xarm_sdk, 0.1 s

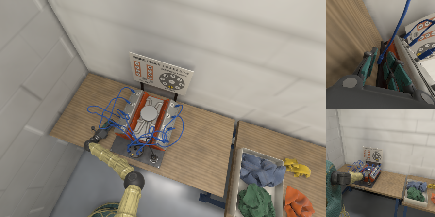R 929 -8 54, 87 -46 -18, -20 -66 72, 28. Base. Camera 533 -369 1303, 40 -3 -91, 6 -100 6
arm.set_servo_cartesian([929.0, -7.9, 53.8, 103.9, -41.7, 52.7])
arm.set_gripper_position(209)
base.move(0.0, 0.0, 0.0)

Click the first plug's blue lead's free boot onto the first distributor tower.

arm.set_servo_cartesian([935.8, -14.7, 52.8, 104.2, -41.8, 52.8])
base.move(-0.2, 0.0, 0.0)
